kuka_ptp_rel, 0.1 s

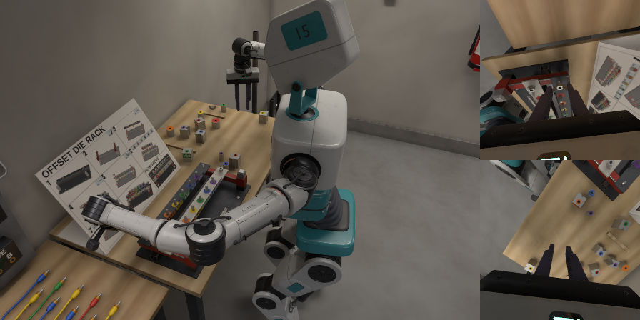R joints 101 76 -74 122 -72 111 -59, 333 -335 192, -1 0 -100, 94 33 0, 30. L joints 101 58 -104 71 -54 87 -90, 502 327 103, -9 -47 -88, 98 -19 0, 39. Torso joints 311. Base. Camera 28 982 1004, 18 -75 -63, -97 -23 -1

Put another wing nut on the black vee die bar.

L: PTP_REL {A1 -0.28, A2 0.06, A3 -0.02, A4 0.20, A5 -0.07, A6 -0.34, A7 -0.03}
L: GRIP(28.7)
